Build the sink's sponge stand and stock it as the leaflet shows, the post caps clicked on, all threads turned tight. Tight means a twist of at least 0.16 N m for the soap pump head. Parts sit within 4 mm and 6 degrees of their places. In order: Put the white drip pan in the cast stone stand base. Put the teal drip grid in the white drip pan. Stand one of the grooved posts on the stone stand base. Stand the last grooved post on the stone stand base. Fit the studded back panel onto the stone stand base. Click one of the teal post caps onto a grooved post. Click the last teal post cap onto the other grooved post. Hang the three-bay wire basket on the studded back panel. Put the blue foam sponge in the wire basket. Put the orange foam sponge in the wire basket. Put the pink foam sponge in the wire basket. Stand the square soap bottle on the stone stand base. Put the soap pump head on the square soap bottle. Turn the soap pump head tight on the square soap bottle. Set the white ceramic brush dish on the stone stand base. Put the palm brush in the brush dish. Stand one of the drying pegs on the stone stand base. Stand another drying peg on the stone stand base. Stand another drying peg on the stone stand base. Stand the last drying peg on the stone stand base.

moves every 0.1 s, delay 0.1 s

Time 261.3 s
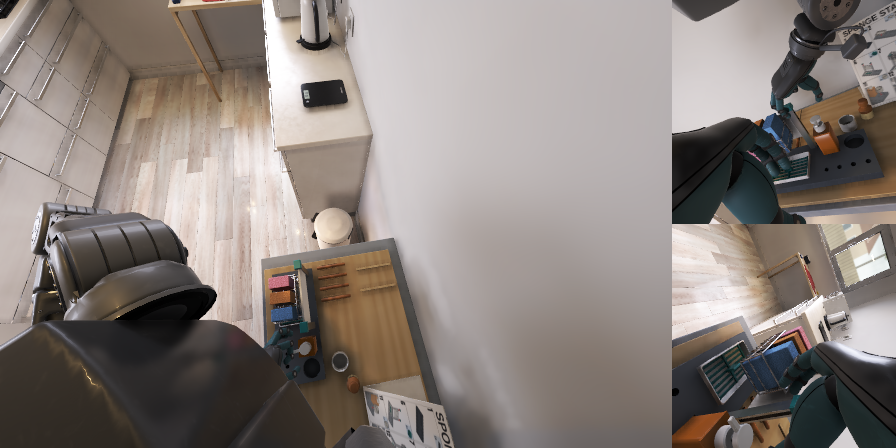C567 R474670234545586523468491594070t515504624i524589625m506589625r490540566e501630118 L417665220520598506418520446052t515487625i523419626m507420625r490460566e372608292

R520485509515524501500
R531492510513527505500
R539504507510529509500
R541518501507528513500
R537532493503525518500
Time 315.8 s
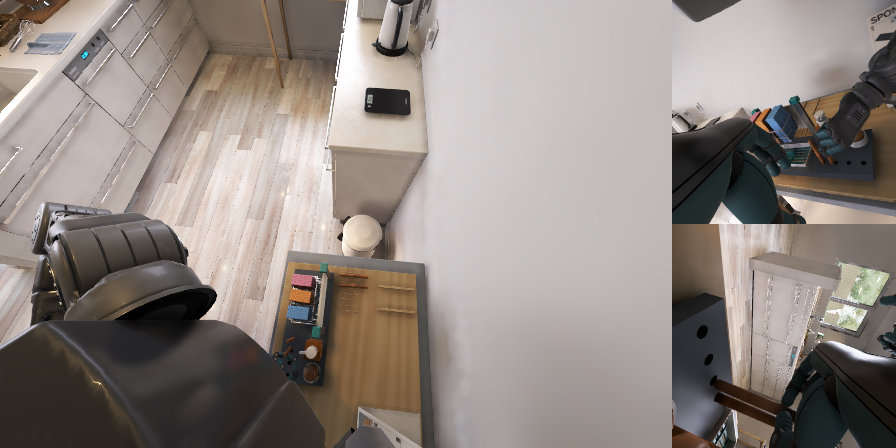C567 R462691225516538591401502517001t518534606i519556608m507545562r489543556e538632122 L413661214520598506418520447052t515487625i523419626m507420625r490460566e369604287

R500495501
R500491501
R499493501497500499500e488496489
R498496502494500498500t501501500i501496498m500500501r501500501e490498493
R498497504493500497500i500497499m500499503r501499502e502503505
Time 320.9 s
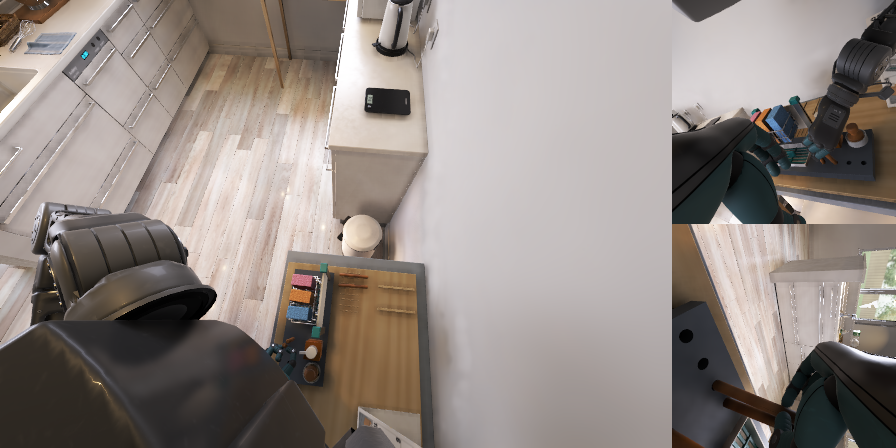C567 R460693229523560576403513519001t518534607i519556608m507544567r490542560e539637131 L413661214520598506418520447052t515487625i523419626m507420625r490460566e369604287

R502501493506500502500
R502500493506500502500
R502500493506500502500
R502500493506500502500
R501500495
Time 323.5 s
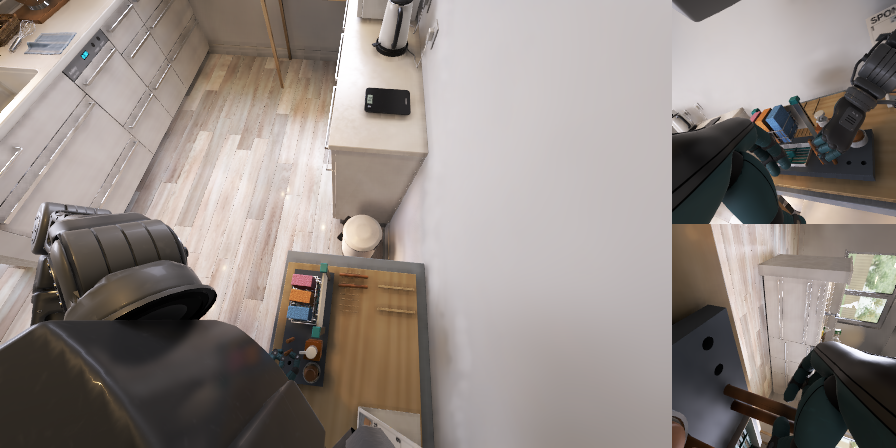C567 R462695225521551584402506521011t518528607i518564609m507544569r490541562e533633120 L413661214520598506418520447052t515487625i523419626m507420625r490460566e369604287

Rt500501500
hold
Rm500500501
hold
hold
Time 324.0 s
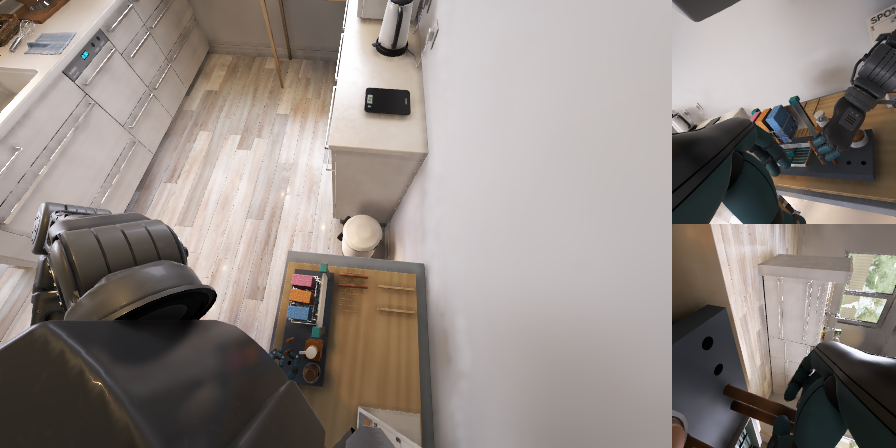C567 R462695225521551584402506521009t518530607i518564608m507544573r490540565e533633120 L413661214520598506418520447052t515487625i523419626m507420625r490460566e369604287

hold
Lt500501500i500498500m500501500
Lt500507501i498492501m499512495
Lt500516501i495483501m498526480
Lt500521499i494480499m499531462
Lt500518497i494485496m501522462
Lm501509473
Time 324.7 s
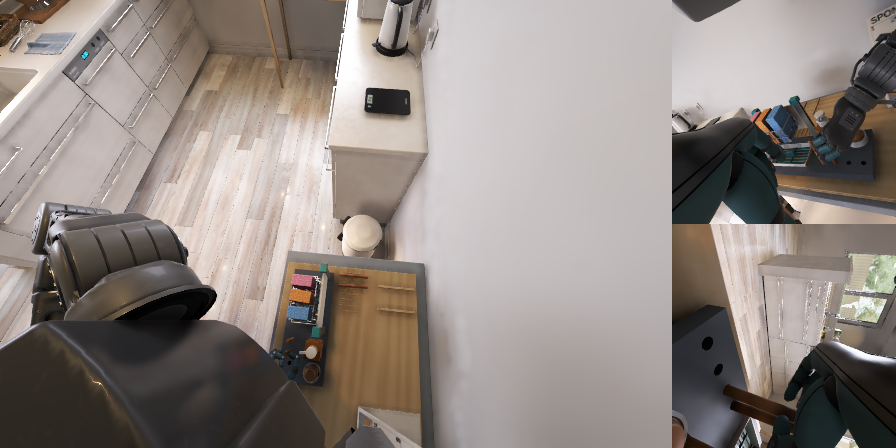C567 R462695225521551584402506521009t518530607i518564608m507544574r490540566e533633120 L413661214520598506418520447063t515502625i519401626m505447603r490460566e369604287

hold
Lm500501494
Li500496499
hold
R499498495 L501504501502501504500t501484502i500511501
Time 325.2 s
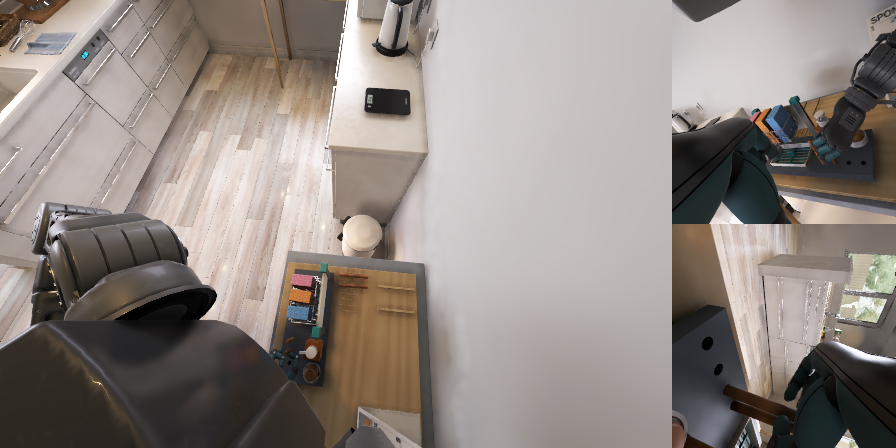C567 R462695225521551584402506521009t518530607i518564608m507544574r490540566e533633120 L413661214520598506418520447071t515513623i515397625m506457574r490460566e369604287

R497493484 L503514505507504511500t501483500i500511501
R497487472500501499500 L505524508510507518500t500486497i500513497
R497481463500503497500 L507532513512509525500t500491492i500511489
R498475460500505493500 L507536517513510529500t500489484i500513483
R501470459500507488500 L506537520511510531500t501490486i501511487
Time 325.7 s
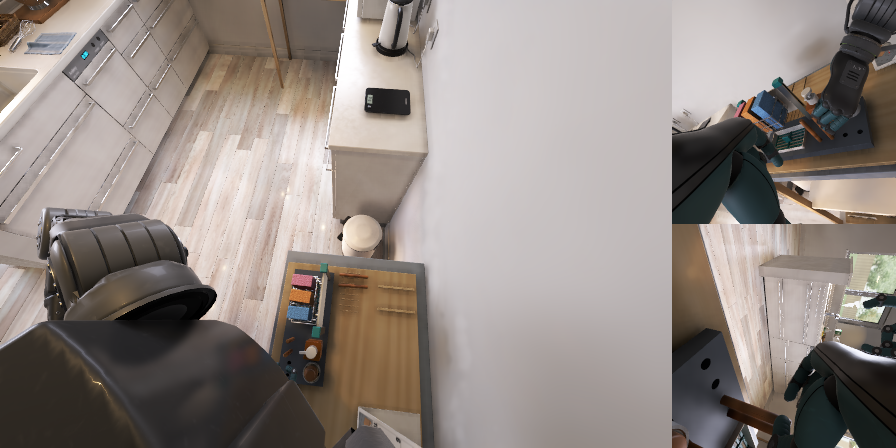C567 R461690215523551583403507522009t518530607i518564608m507544574r490540566e531626111 L414670218497598518410505456043t515493621i515414621m506457574r490460566e369606285

R504467460499507485500 L505537523508510532500t500489490i501510493
R505466460498507483500 L503536526505510532500t501490497i502510499
R505467460498505481500 L502534527502509530500t501488499i501511499e514517504
R504467460498503480500 L501531529499507529500i501505500
R502469459497502478500 L500527530497506527500i500504500
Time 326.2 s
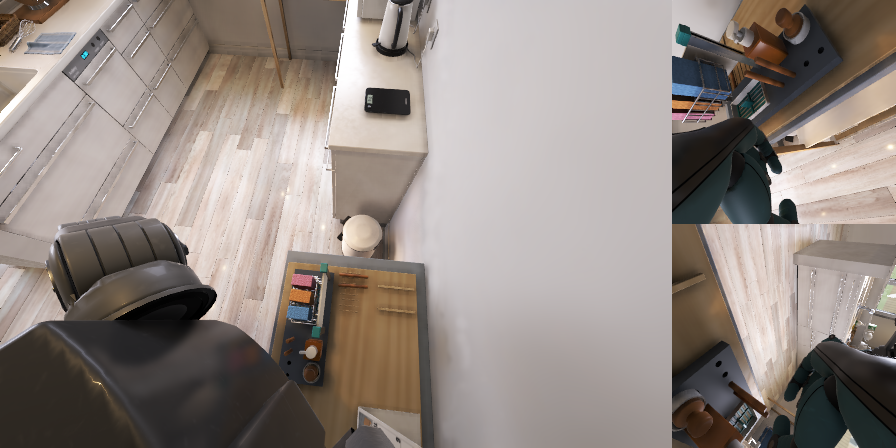C567 R463673193545543578411533532009t518530607i518564608m507544574r490540566e530611097 L414688231451580535413459471016t517476606i517432608m506457574r490460566e374614284

R499472457497501476500 L499522532494504526500t499503500
R496476460497500478500 L497518533492503524500t500504499i501506498m500500499r500500499
R497482468498499483500 L498513535491502523500t500499500i500501500m500499500r499500500
R497489479499499490500 L496507537490501522500t501497500r500500501
R499496490500500495500 L497501539489500520500t501496501r500500501
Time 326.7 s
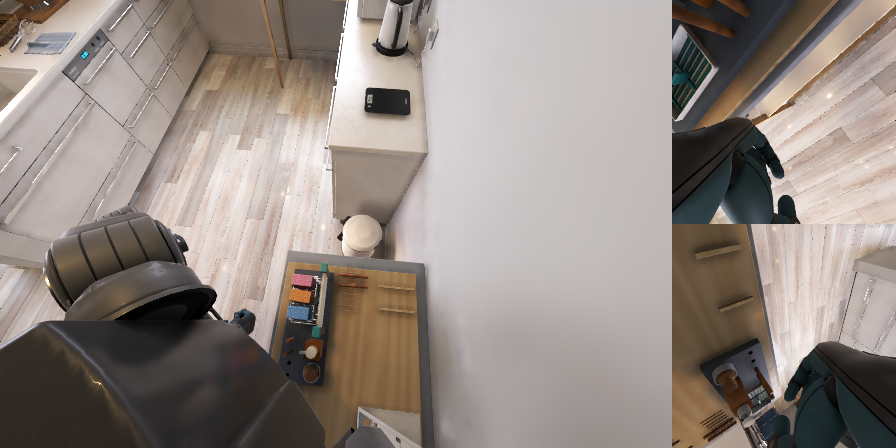C567 R463659173559528576430565530009t518530607i518564608m507544574r490540566e527600091 L413699248422553533439422483011t517473606i518438607m506457573r490460566e381617291

R499499498 L498496540487501518500t500499500i500503499r500500499
L499491541484501516500t500499500i500500499r500500499
L502486542482502513500
L508482542480503508500i500499500r500500501
L518480538477505505500
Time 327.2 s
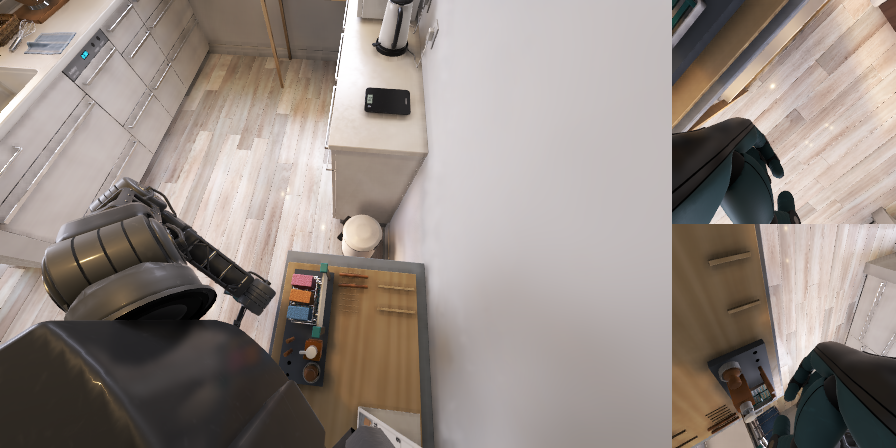C567 R463657170560525576433568530009t518530607i518564608m507544574r490540566e526599091 L412695270409534525466406507009t518470606i518437607m506456574r490460566e385610306

L528478535475506503500
L537477531475509500500
L544476526474512496500
L547474522474514493500
L549474519475515489500
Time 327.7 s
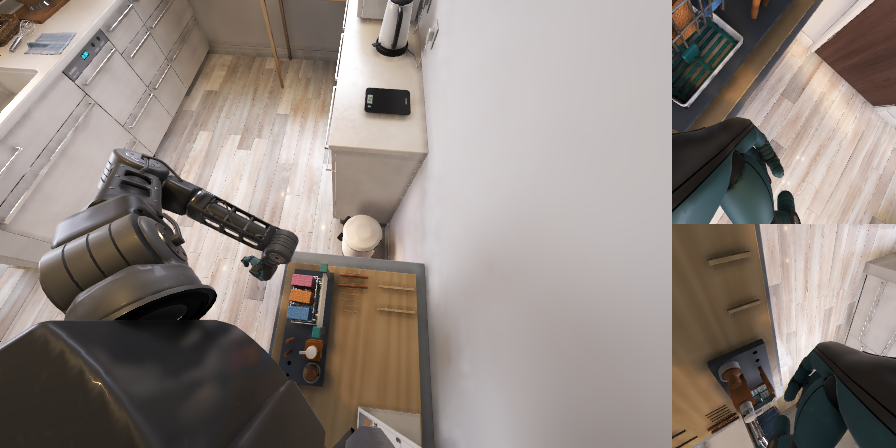C567 R463658170560525576433568530009t518530607i518564608m507544574r490540566e526599091 L428684287412542522473418551009t518470606i518436607m506456574r490460566e390603317

L549474518477516485500
L550475516480517482500
L550475513483517480500
L551476509486517479500
L551477505488517479500
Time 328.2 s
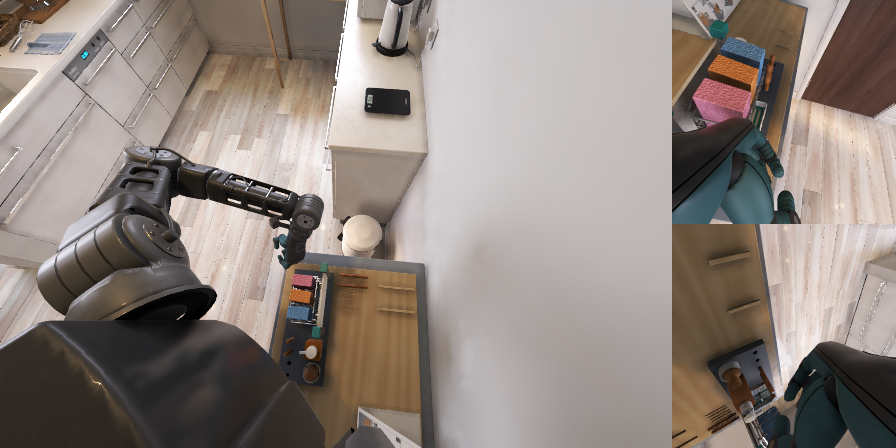C567 R463658170560525576433568530009t518530607i518564608m507544574r490540566e526599091 L455671296435573523476453585009t518470606i518436607m506456574r490460566e398604322

L552479499491516479500
L552482494493515480500
L553486491494514482500
L551497490494512485500
L547514490496509491500
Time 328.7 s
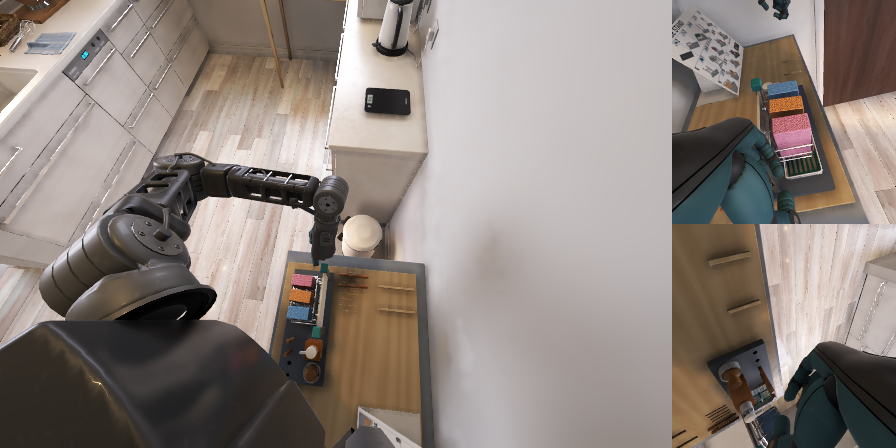C567 R463658170560525576433568530009t518530607i518564608m507544574r490540566e526599091 L481662296470593523488473595009t518470606i518436607m506456574r490460566e411613322

L542530491497507496500
L539540491498505500500
L535545491498504503500
L534548489497504505500
L533548489496504507500
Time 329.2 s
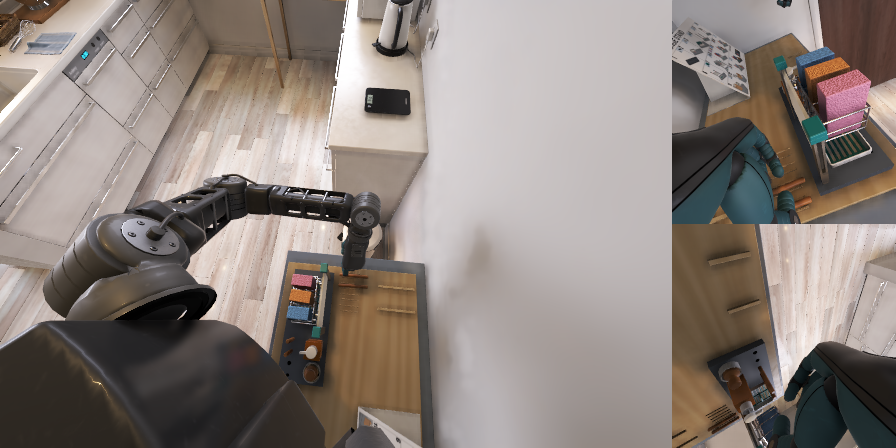C567 R463658170560525576433568530009t518530607i518564608m507544574r490540566e526599091 L507677291481596519500481598009t518470606i518436607m506456574r490460566e432626316

L531545489495503508500
L528541491495502508500
L525538491494502508500
L521531492494501507500
L515523493496500505500
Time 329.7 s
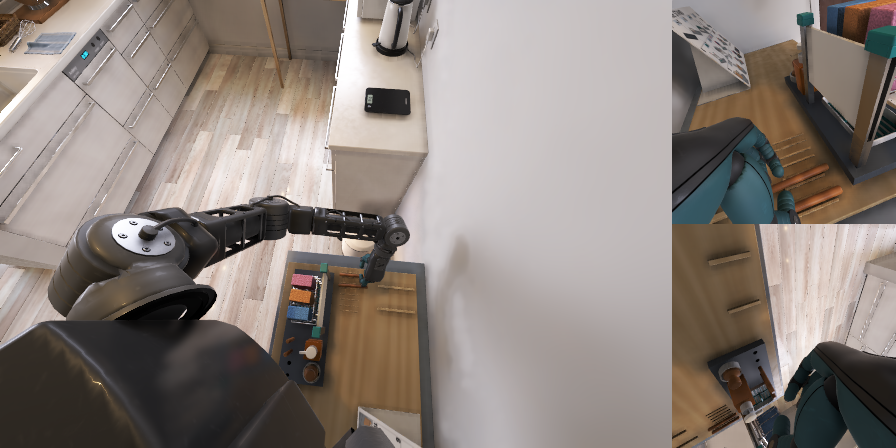C567 R463658170560525576433568530009t518530607i518564608m507544574r490540566e526599091 L522700285468594511508491599009t518470606i518436607m506456574r490460566e458631305

L507514496498500503500
L503507498
hold
hold
hold
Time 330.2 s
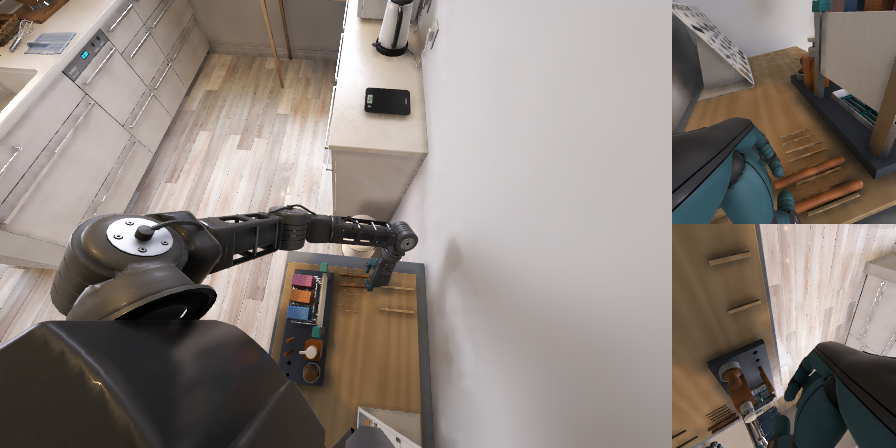C567 R463658170560525576433568530009t518530607i518564608m507544574r490540566e526599091 L526707282463593507509496600009t518470606i518436607m506456574r490460566e468631299

L498513503500501500500
L496525505500502500500
L496528503
L499523501
L500514500
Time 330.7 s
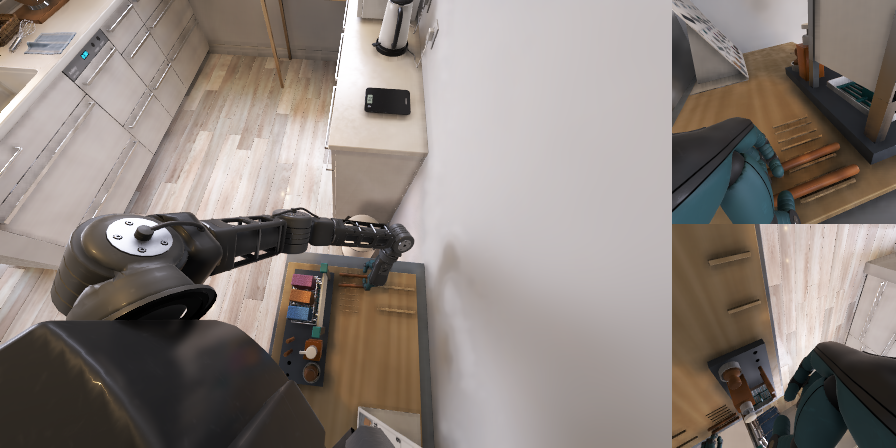C567 R463658170560525576433568530009t518530607i518564608m507544574r490540566e526599091 L525715284463593507510496599009t518470606i518436607m506456574r490460566e471631296

hold
Li499499501
hold
Li499498502
L499502500
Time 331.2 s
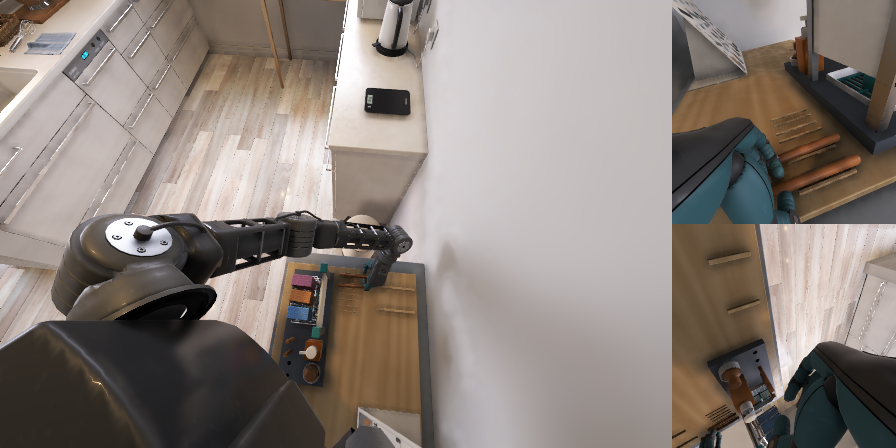C567 R463658170560525576433568530009t518530607i518564608m507544574r490540566e526599091 L525718284463593507511497599008t518470606i518438607m506456574r490460566e473631295

L499501500i499498502
L499501499
L499501499i499498501
hold
L499500499501500500500t500495500i500504501
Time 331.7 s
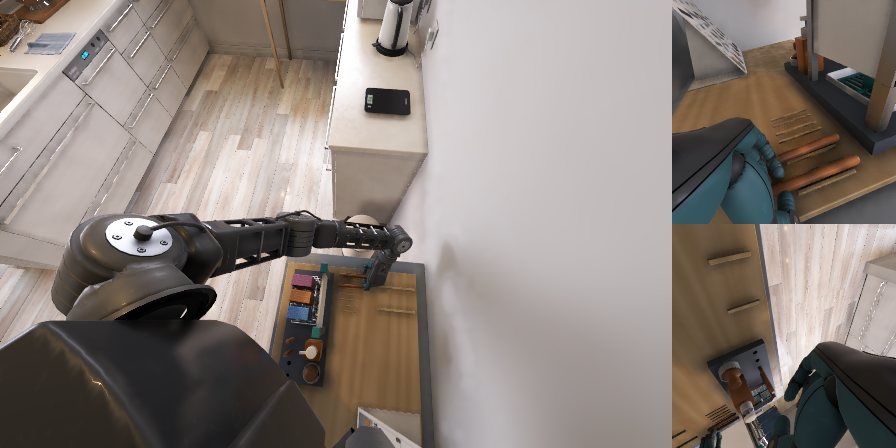C567 R463658170560525576433568530009t518530607i518564608m507544574r490540566e526599091 L525717284463593507511497599008t518470606i518437608m506456574r490460566e473631295

Li500505500
Li501506500
Lt500498500i501506499
L500500500i501506500
Lt500503499i500501499
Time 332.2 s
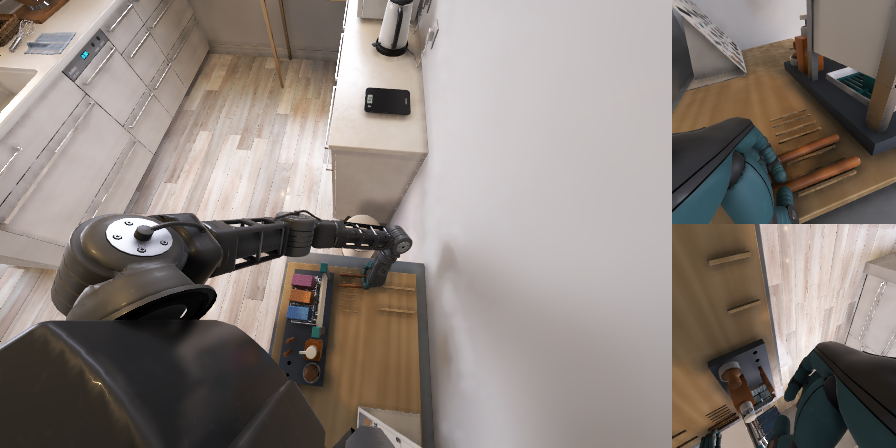C567 R463657170560525576433568530009t518530607i518564608m507544574r490540566e526599091 L525717284463593507511496599001t518465607i519443609m506456574r490460566e472631295

Lt500499498i500502498m500500499r500500498
L500501500t501496497i501503497m500500497r500500497
L500501500i501505498r500500497
L500501500t500496499m500500497r500500497
Lm500500497r500500497
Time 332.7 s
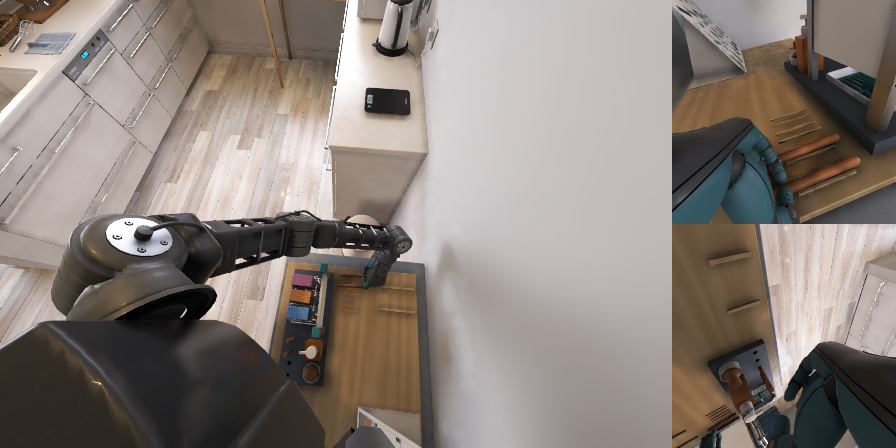C567 R463658170560525576433568530009t518530607i518564608m507544574r490540566e526599091 L525718284463593508511496599000t519465605i519444608m506456571r490460563e472631295

Lt499497499i500504498m500500497r500500497
Lm500500497r500500497
hold
Lm500500498r500499498
hold
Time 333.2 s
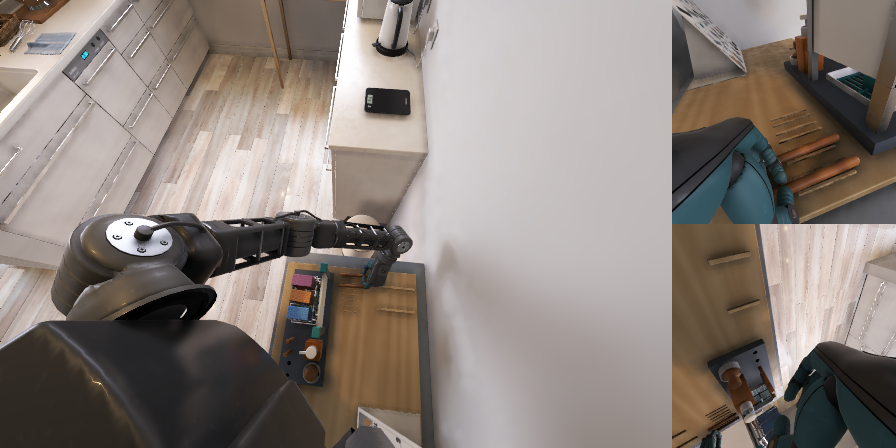C567 R463658170560525576433568530009t518530607i518564608m507544574r490540566e526599091 L525717284463593508511496599000t518466606i519445607m506456567r490460559e472631295

hold
L500490500
L499481500501500498500
L499478501502498492500t500497499i500503499r500499500
L499481501503496486500m500499499r500499499
R500500500 L499484501503496486500t500497502i500501502m500500509r500501508
